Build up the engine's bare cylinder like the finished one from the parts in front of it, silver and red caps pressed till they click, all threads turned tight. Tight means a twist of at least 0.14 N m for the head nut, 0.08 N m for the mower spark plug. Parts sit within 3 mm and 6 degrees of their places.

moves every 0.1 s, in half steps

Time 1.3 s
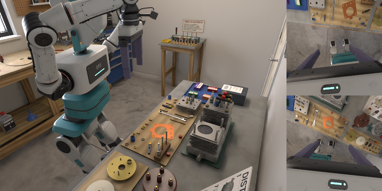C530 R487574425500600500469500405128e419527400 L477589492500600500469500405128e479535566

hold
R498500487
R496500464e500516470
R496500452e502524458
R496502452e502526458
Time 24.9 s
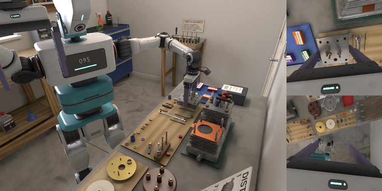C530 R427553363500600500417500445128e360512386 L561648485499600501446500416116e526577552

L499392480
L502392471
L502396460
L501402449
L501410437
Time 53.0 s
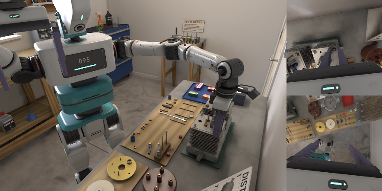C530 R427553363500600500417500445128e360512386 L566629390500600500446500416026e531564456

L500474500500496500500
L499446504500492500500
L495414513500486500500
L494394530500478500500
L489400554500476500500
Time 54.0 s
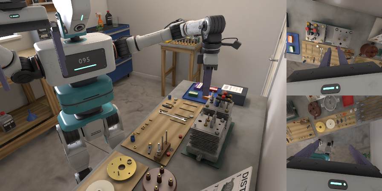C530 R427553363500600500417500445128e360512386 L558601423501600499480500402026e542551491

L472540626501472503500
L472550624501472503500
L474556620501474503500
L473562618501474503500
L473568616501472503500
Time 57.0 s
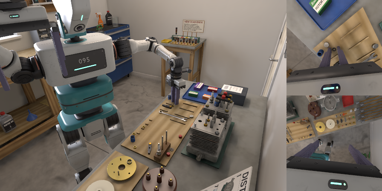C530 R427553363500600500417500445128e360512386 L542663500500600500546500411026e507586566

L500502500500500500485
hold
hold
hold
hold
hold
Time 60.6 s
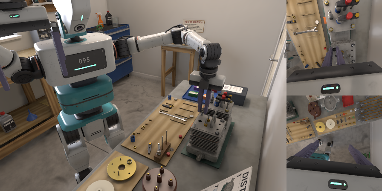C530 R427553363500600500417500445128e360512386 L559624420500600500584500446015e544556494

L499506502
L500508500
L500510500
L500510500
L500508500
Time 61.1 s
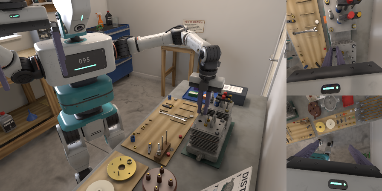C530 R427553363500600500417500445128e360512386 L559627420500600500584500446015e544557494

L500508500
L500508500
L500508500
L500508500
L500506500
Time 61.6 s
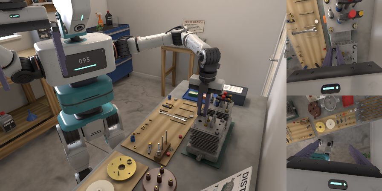C530 R427553363500600500417500445128e360512386 L559629420500600500584500446015e544558494

hold
hold
hold
L500500500500500500511
hold
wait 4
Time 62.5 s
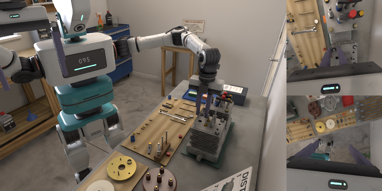C530 R427553363500600500417500445128e360512386 L559629420500600500584500446026e544558494

hold
hold
L498480499500510500500
L492458497500522500500
L477452487500534500500
L459460477500546500500
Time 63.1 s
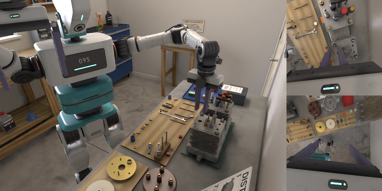C530 R427553363500600500417500445128e360512386 L556621418500600500572500431026e544556493

L434482464500558500500
L416506455500570500500e493490461
L411536453502578501500e492500452
L413560454502582501500e493516449
L424582458500586500500e494528451
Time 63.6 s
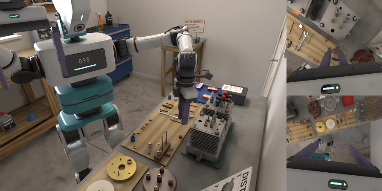C530 R427553363500600500417500445128e360512386 L533629406501600501509501400026e542556482

L440596466499586502500
L459602479499580502500
L475598487497572501500
L488578493498550499500
L496552499500528500500
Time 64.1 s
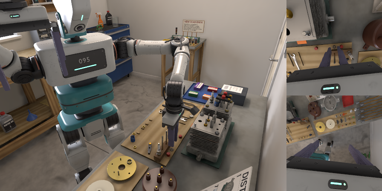C530 R427553363500600500417500445128e360512386 L525654402500600500449501414026e540567473

L500524500500512500500
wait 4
L500500500
hold
hold
hold
L498518499
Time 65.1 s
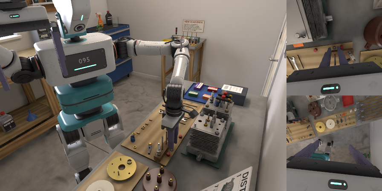C530 R427553363500600500417500445128e360512386 L525655402500600500446500416026e540568473

L498536499
L500540500
L500532500
L498518499
hold
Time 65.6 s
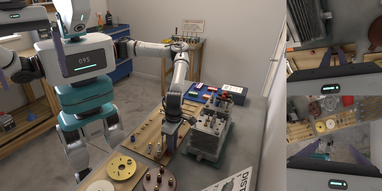C530 R427553363500600500417500445128e360512386 L524663402500600500446500416026e540572472

hold
L500502500500500500485
hold
hold
hold
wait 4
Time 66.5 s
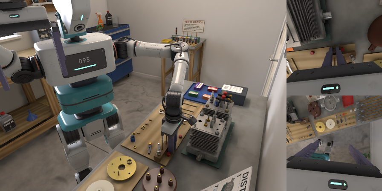C530 R427553363500600500417500445128e360512386 L524663402500600500446500416015e540572472

L501476503
L504446501e503472510
L511412500e503452516
L522388499
L536378500
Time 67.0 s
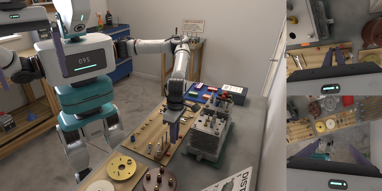C530 R427554363500600500417500445128e360512386 L527646402501600500447500416015e541564475

L549380499
L565392498
L571410498500502500500
L565448498
L552484497
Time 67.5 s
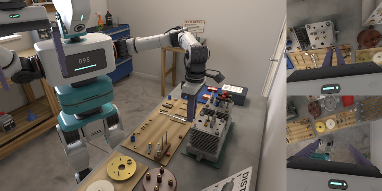C530 R427553363500600500417500445128e360512386 L543620402499600500446499416015e540556477

L532516499
L513532500
L504526499
hold
hold
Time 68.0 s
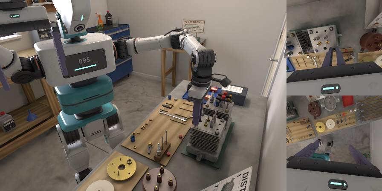C530 R427553363500600500417500445128e360512386 L548624401500600500446500416015e540558476

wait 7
L499502502
L499506502
L500508500
L500508500
L498508499
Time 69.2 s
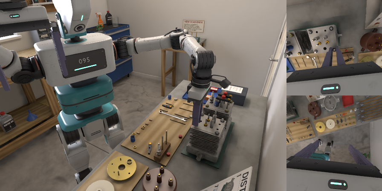C530 R427553363500600500417500445128e360512386 L548625401500600500446500416015e540558476

L500508500
L500508500
L500508500
L500510500
L500510500
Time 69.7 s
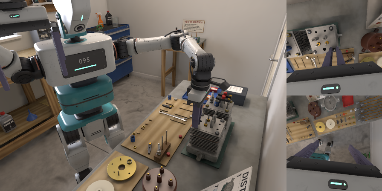C530 R427553363500600500417500445128e360512386 L548628401500600500446500416015e541559476

L500508500
L500506500
hold
hold
hold
L500500500500500500511
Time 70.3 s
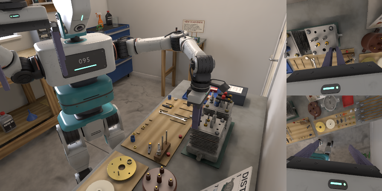C530 R427553363500600500417500445128e360512386 L548629401500600500446500416015e541560476

hold
hold
hold
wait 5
L496482499500490500500e497486501
L489466500500480500500e496474501
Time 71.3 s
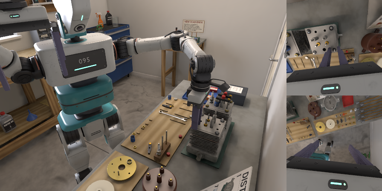C530 R427553363500600500417500445128e360512386 L547628401500600500448500414026e540559476

L469464504500464500500e497476503
L445476506502448501500
L419496507499430502500
L399514508499416502500
L390528509500408500500
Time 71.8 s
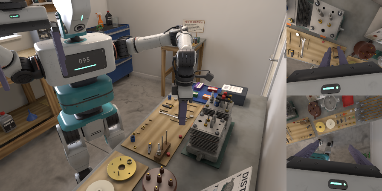C530 R427553363500600500417500445128e360512386 L530624403500600500501500400026e540554478

L389538507500406500500e492490482
L393546508501406503500e490492475
L395550509501404503500e488498468
L397554510499404502500e484504460
L399558508499404502500e479504452
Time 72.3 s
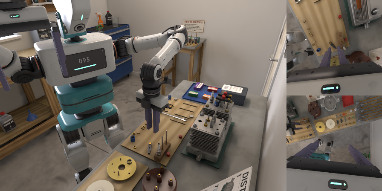C530 R427554363500600500417500445128e360512386 L500637406501600500578500438026e536553469

L408564507499408502500e476508449
L419568507499412502500
L443560505499432502500
L471548502499458502500
L489530500499480502500
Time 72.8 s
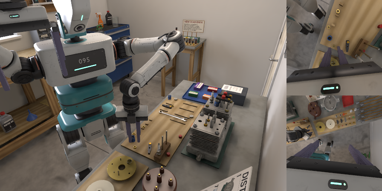C530 R427553363500600500417500445128e360512386 L482653407500600500600500501026e531557458

L497512501
hold
hold
hold
hold
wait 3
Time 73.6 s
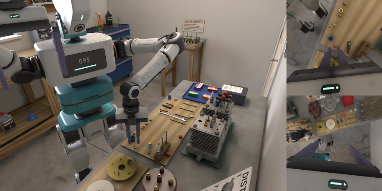C530 R427553363500600500417500445128e360512386 L482655407499600500600501503026e531558457

L502510501500534500500
L502522501500566500500
L502530501500556500500
L500532500500532500500
L500528500500514500500
